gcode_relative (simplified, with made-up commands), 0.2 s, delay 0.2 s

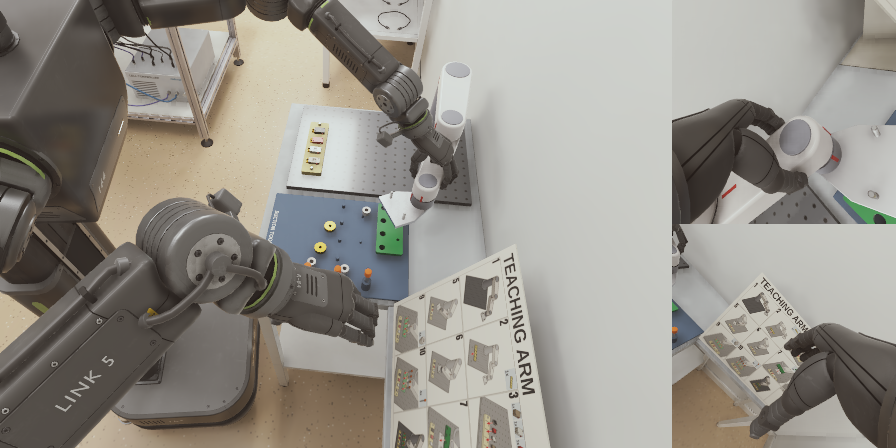R 443 -301 355, 0 0 -100, 100 0 0, 81, tips 13 -10 103, 18 89 104, 3 90 105, -11 90 102, -24 88 86. L 678 80 146, 1 0 -100, -89 45 -1, 47, tips 13 -11 105, 20 -70 105, 6 -71 105, -8 -34 53, -18 -33 48. Base. Camera 439 -487 807, 5 57 -82, 100 -5 2

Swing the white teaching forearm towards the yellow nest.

T2 G91 G1 X-21.1 Y13.5 Z0.1 A0.2 B-0.4 C-5.3 S32.3
T2 M100 (ring) 0.0 0.1 -1.6
T2 M100 (little) 0.8 0.0 -1.1
